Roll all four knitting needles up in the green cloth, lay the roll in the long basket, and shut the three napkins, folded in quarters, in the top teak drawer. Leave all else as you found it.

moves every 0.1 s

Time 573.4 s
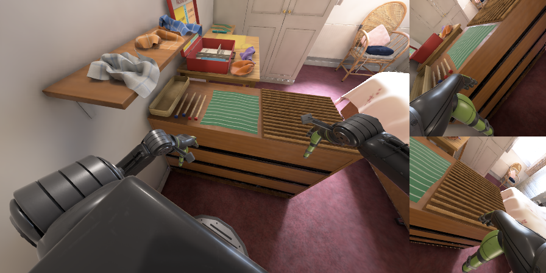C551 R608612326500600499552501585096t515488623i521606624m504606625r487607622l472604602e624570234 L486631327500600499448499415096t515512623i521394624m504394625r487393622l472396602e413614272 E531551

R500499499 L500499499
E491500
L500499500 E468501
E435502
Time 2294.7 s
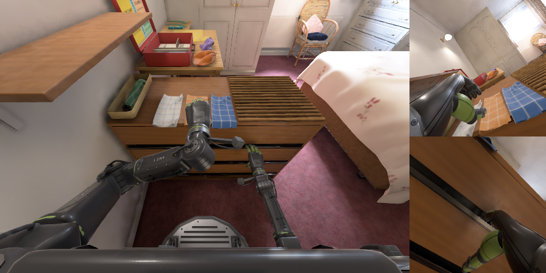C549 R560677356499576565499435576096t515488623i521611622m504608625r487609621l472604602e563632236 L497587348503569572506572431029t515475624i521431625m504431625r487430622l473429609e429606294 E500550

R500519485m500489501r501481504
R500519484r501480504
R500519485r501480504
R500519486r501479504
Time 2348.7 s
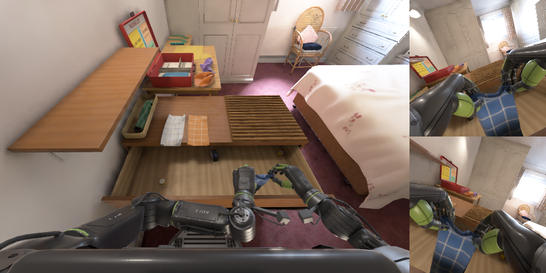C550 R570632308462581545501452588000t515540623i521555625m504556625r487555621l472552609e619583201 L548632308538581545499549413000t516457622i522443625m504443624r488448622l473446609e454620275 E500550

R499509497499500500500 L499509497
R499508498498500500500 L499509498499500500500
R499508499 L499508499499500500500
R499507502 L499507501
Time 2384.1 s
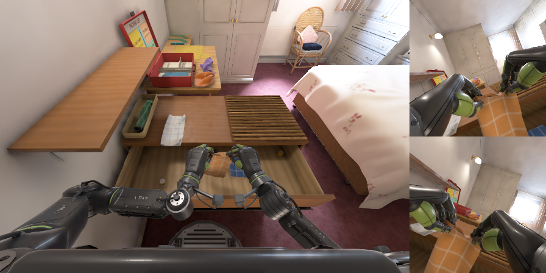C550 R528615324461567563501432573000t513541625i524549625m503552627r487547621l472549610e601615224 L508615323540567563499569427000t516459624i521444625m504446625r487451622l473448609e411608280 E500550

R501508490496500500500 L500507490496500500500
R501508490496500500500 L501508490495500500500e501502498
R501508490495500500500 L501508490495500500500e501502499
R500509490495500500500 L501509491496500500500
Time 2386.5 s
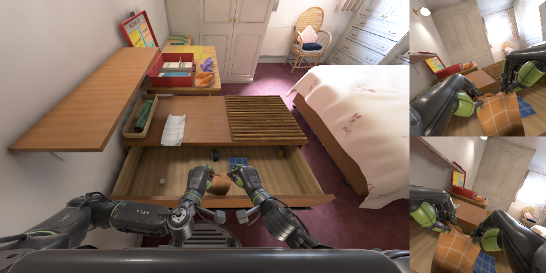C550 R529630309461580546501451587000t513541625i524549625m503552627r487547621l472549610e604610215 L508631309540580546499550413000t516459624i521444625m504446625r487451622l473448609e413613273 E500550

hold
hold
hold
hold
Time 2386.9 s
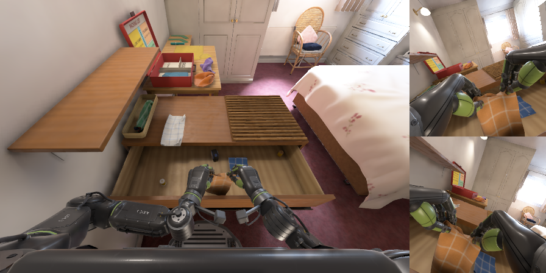C550 R529630309461580546501451587000t513541625i524549625m503552627r487547621l472549610e604610215 L508631309540580546499550413000t516459624i521444625m504446625r487451622l473448609e413613273 E500550

hold
hold
R500502499e501499500 L499502499
R500505497e501499498 L499505497499500500500
R500507496499500500500e499499495 L499507496
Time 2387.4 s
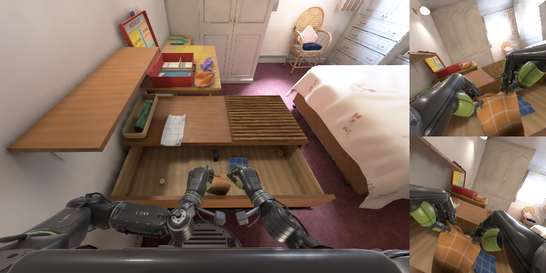C550 R529632308461580546501451587000t513541625i524549625m503552627r487547621l472549610e604610214 L508632308540580545499549413000t516459624i521444625m504446625r487451622l473448609e412613273 E500550

R500507495e498498494 L499507495499500500500
R499508496499500500500 L499508495498500500500
R499509496498500500500 L500509496
R500509497 L500509497499500500500
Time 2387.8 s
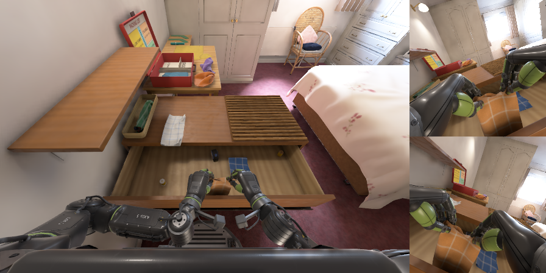C550 R529636306461581544501453588000t513541625i524549625m503552627r487547621l472549610e603610212 L508636306539581544499548412000t516459624i521444625m504446625r487451622l473448609e412614271 E500550

R500508498499500500500 L500508498
R500506501 L499507501499500500500
R500505504499500499500 L499506504
R500505507 L499505507499500500500
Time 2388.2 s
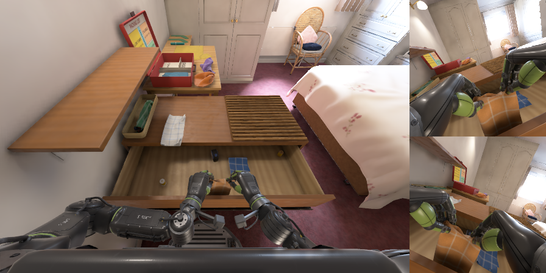C550 R529639306461581543501454589000t513541625i524549625m503552627r487547621l472549610e603610212 L508639306539581543499547412000t516459624i521444625m504446625r487451622l473448609e412615270 E500550

R500505509 L499505509
R500505511 L499505512e499496507
R500505513499500500500 L499504513
R500505514 L500504514499500500500
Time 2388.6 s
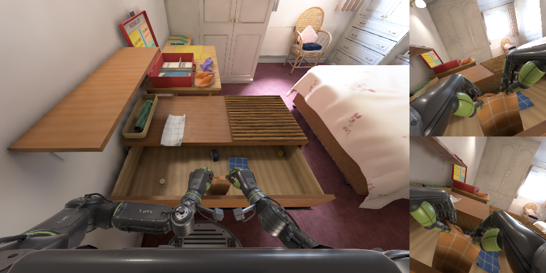C550 R529641312461582542501455589000t513541625i524549625m503552627r487547621l472549610e602612216 L508642311539582542499546411000t516459624i521444625m504446625r487451622l473448609e412613272 E500550

R500505515 L500505514
R500505514 L500504514t500491497
R500505513 L499505514
R499505513 L499505513
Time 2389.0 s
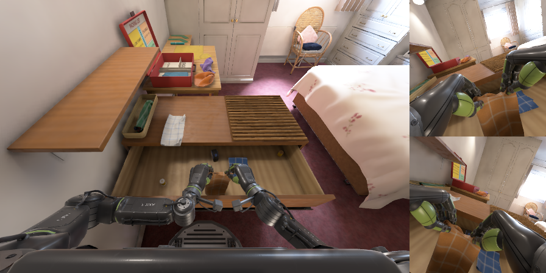C550 R529644317461582542501455589000t513541625i524549625m503552627r487547621l472549610e601614221 L508644317539582542499546411000t516459624i521444625m504446625r487451622l473448609e412612274 E500550

R499505513499500500500 L499505513
R500506513 L499505513499500500500t500492497e500495507
R501505513 L500505513e501495508
R500505514 L500505513
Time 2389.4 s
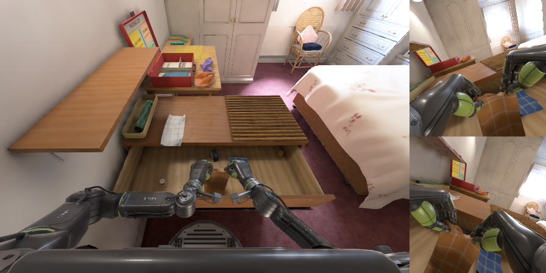C550 R529646322461582541501455590000t513541625i524549625m503552627r487547621l472549610e601616226 L509647322539582541499545411000t516459624i521444625m504446625r487451622l473448609e413611277 E500550

R500506514 L499506513
R500505514 L499505514
R500505513 L499505514
R500506513499500500500 L499505514499500499500t500490496i500507498m500503498
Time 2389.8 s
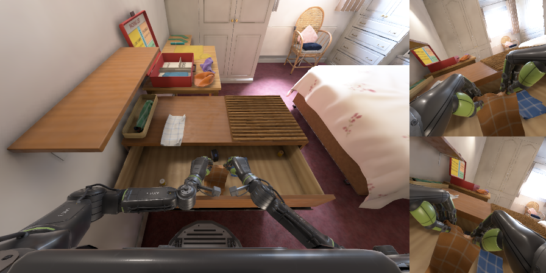C550 R529650329461582541501456590000t513541625i524549625m503552627r487547621l472549610e599617231 L509650329539582541499545411000t516459624i521444625m504446625r487451622l473448609e413610278 E500550

R500505513 L499505514t500492498i500505499m500503499
R500505513 L499505513t500490497i500506498m500503499
R500506513 L500505512t500492497e503497507
R500505513 L500505513t500491497l500501500
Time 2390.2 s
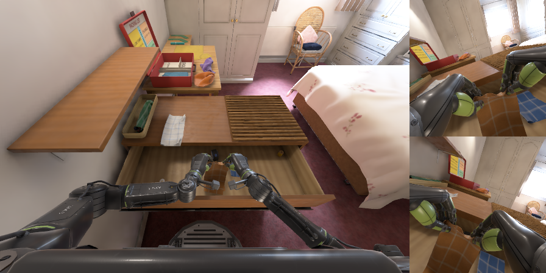C550 R529652335461583541501456590000t513541625i524549625m503552627r487547621l472549610e598618236 L509652335540582540499544410000t516459624i521445625m504446625r487451622l473449609e415610280 E500550

R500505513499501500500 L499505513
R500505513e499500514 L499506513499500500500
R500506514e499500514 L499506514
R500506514e497500513 L499505514
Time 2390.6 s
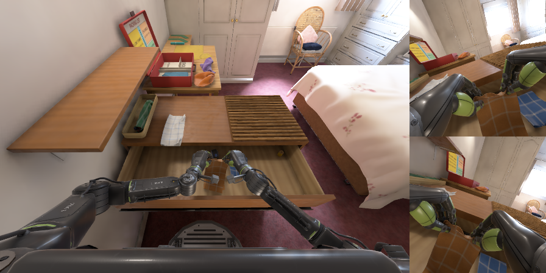C550 R529655341461583540501457590000t513541625i524549625m503552627r487547621l472549610e597618241 L509655341540583539499543410000t516459624i521445625m504446625r487451622l473449609e416609282 E500550

R499506513e496501512 L499505514t500490497
R500505513499500499500e496501511 L500505513t500491497
R500505512 L500505512
R500504511 L499504511499500500500
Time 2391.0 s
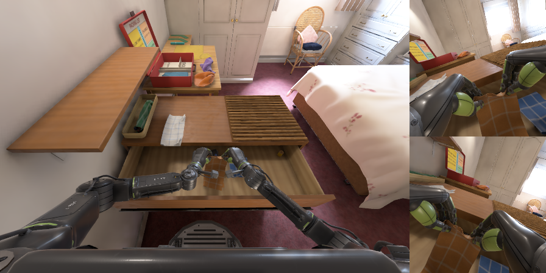C550 R529658347461584539501458591000t513541625i524549625m503552627r487547621l472549610e595619246 L509658347540583539499543410000t516459624i522444625m504446626r487451622l473449609e418609284 E500550

R500504510 L499504509
R500502508 L499503507
R500502505 L500502505
R500500502500500500500 L500500503
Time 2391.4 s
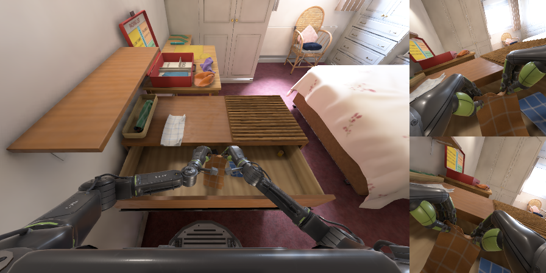C551 R526662349461584539500458591000t513541625i524549625m503552627r487547621l472549610e591621248 L506662348539583539500542409000t516459624i522444625m504446626r487451622l473449609e417611282 E500550

R500499500
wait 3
L499499499
R500499498 L499499498
hold
hold
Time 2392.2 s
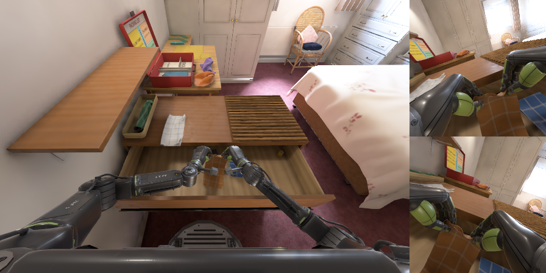C551 R526662348461584539500458591000t513541625i524549625m503552627r487547621l472549610e591621248 L505662348539583539500542409000t516459624i522444625m504446626r487451622l473449609e417611282 E500550

hold
R499498501 L499498501
R498498503501500500500 L498498503501500500500
R498498504 L497498504
R498498505501500500500 L497498504501500500500
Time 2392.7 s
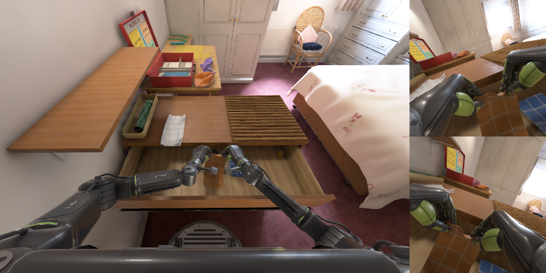C551 R525661350461583539500457590000t513541625i524549625m503552627r487547621l472549610e590622249 L505662349539583539500543410000t516459624i522444625m504446626r487451622l473449609e417610282 E500550

R498498505501500500500 L497497506
R498498505501500500500 L497497506502500500500
R498497505501500500500 L497498505
R498498505502500500500 L497498504
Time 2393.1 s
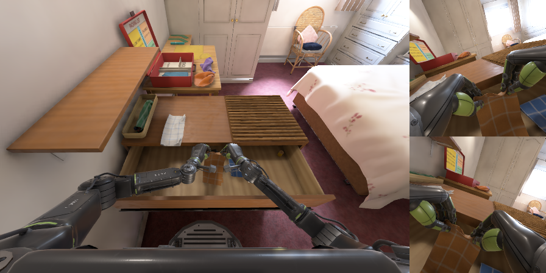C551 R524661352461583540500456590000t513541625i524549625m503552627r487547621l472549610e589622251 L504661352539582541500545410000t516459624i522444625m504446626r487451622l473449609e417610283 E500550

R498498504 L498498504501500500500e500497504
R498498502 L498498503
hold
R500499500
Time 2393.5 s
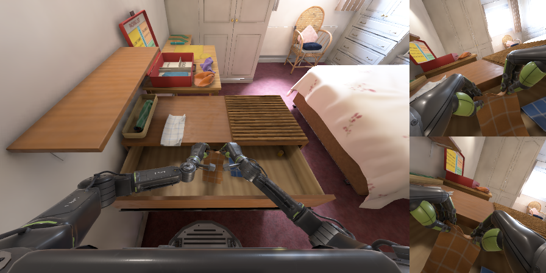C551 R524661354461582541500455589000t513541625i524549625m503552627r487547621l472549610e588622252 L503661354539582542500545411000t516459624i522444625m504446626r487451622l473449609e417609284 E500550

hold
R500499499
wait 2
R500501499 L500501499
R500504499 L500504498
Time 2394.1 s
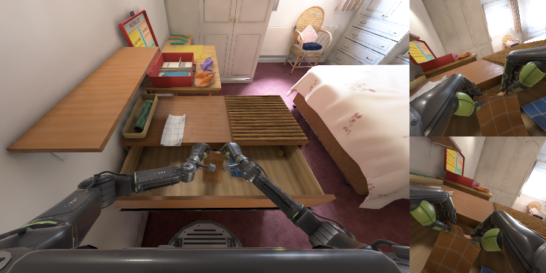C551 R524661354460582541500455589000t513541625i524549625m503552627r487547621l472549610e588622252 L503661353539582542500545411000t516459624i522444625m504446626r487451622l473449609e417609284 E500550

R500506498499500499500 L499506498499500500500
R499507498 L499507498
R499508498499500500500 L499508498499500500500
R499509498 L498509498499500500500
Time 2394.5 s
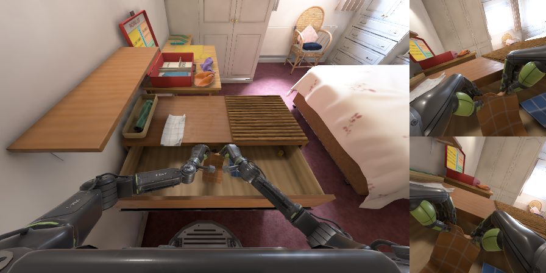C551 R523665353461583540500457590000t513541625i524549625m503552627r487547621l472549610e586623251 L503665353539583540500544410000t516459624i522444625m504446626r487451622l473449609e418610283 E500550

R499509497499500500500 L498509498499500500500
R499510497498500500500 L499509497498500500500
R499509497498500500500 L499509497
R500509497498500500500 L499509497498500500500
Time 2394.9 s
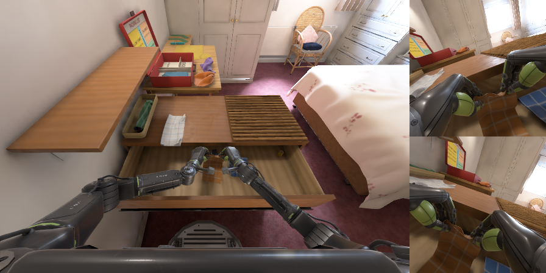C551 R523670352461584538500459591000t513541625i524549625m503552627r487547621l472549610e585624251 L503670352539584538500542409000t516459624i522444625m504446626r487451622l473449609e419612281 E500550

R499508496497500500500 L499509496497500500500
R499508496497500500500 L499508495497500500500e501499501
R499508495496500499500 L498508494496500500500
R499508493494500500500 L498508494495500500500
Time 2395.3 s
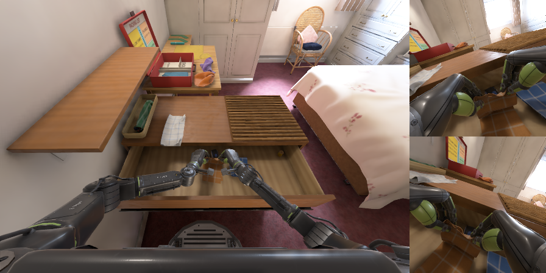C551 R523674350461586534500463593000t513541625i524549625m503552627r487547621l472549610e585624252 L502674350539585534500537407000t516459624i522444625m504446626r487451622l473449609e419612281 E500550

R499508493494500500500 L498508492494500500500
R499508492494500500500 L498508492493500500500
R499508492493500500500 L498507492493500500500
R499507493493500499500 L498507492494500500500
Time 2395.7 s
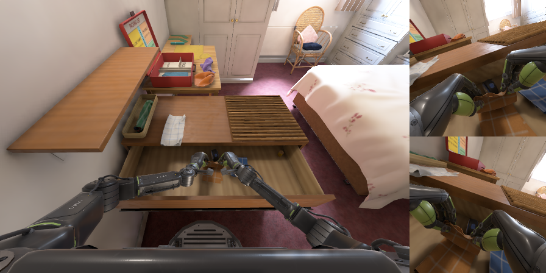C551 R522678347460589524500474597000t513541625i524549625m503552627r487547621l472549610e587622254 L502678346539589524500527404000t516459624i522444625m504446626r487451622l473449609e419612282 E500550

R499507492494500499500 L499507493494500500500
R500507492494500500500e505496506 L499508493494500500500
R500507493494500500500e505495507 L499507493494500500500
R499507493494500500500e503496507 L498507493494500500500
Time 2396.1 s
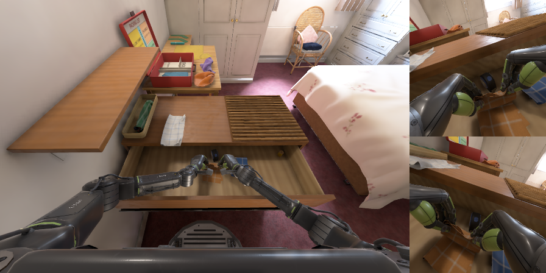C551 R522682343461591516500483599000t513541625i524549625m503553627r487547621l472549610e588621256 L501682343539590516500518402000t516459624i522444625m504446626r487451622l473449609e419611282 E500550

R499507493494500500500 L498506494494500500500
R499507493494500499500 L498506493494500500500
R500507493494500499500 L499506493494500500500
R500506493495500500500 L499506493495500500500
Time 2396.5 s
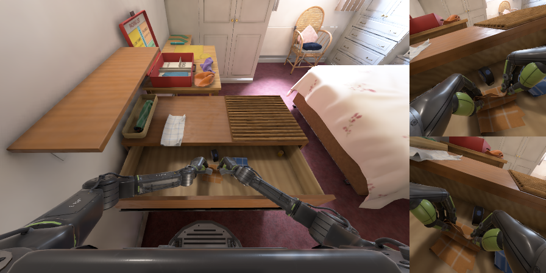C551 R521685340461592508500492600000t513541625i524549625m503553627r487547621l472549610e589620258 L501686340539592508500509400000t516459624i522444625m504446626r487451622l473449609e419610283 E500550

R500506494495500500500 L500506493495500500500
R500507494495500500500 L499507493495500500500
R500506494496500500500 L499506494496500500500
R500506493496500500500 L500506494496500500500
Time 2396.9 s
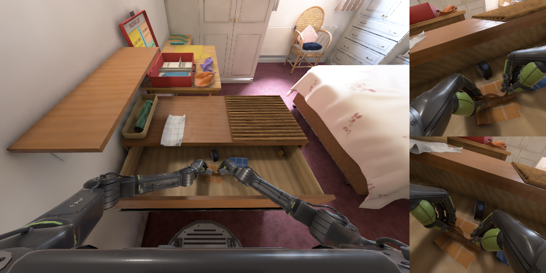C551 R521689337461592501500498600000t513541625i524549625m503553627r487547621l472549610e589619259 L501689337540592502500502400000t516459624i522444625m504446626r487451622l473449609e419610283 E500550

R500505494496500500500 L500505494496500500500
R500504496497500500500 L499504496497500500500e501497505
R500502498 L499502498
hold
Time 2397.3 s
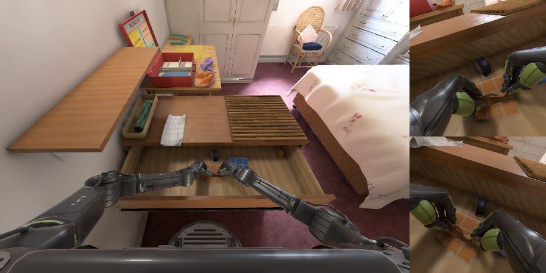C551 R521690336460592498500502600000t513541625i524549625m503553627r487547621l472549610e589619260 L501690336540592499500499400000t516459624i522444625m504446626r487451622l473449609e420610285 E500550

hold
R500497497 L499498497
R500497495 L499497495
R500497495 L500496494
R500497495t504524490 L500497495i499506498
